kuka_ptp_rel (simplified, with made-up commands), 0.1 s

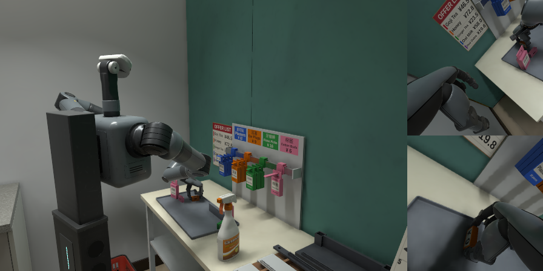R joints 59 9 -88 71 29 -89 124, 568 53 28, 2 -1 -100, 77 -63 2, 24, tips 16 17 123, 26 71 125, 6 44 73, -13 40 64. L joints 24 115 -42 120 109 -27 -16, 501 419 242, 5 8 -100, -86 50 0, 43, tips 16 -6 124, 27 -87 125, 6 -44 75, -13 -40 66. Torso joints 683. Base. Camera -526 -975 667, 74 65 -18, 66 -75 -2

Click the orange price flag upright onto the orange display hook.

R: PTP_REL {A1 0.03, A2 0.05, A3 0.08, A4 0.17, A5 0.01, A6 -0.15, A7 -0.01}
R: GRIP(8.5)
R: SET_thumb({thumb_x 0.0, thumb_y 1.8, thumb_z -0.3})
R: SET_index({index_x -0.1, index_y -1.2, index_z 0.0})
R: SET_middle({middle_x 0.0, middle_y 0.1, middle_z -1.8})
R: SET_ring({ring_x 0.0, ring_y 0.1, ring_z -1.8})
L: GRIP(43.8)
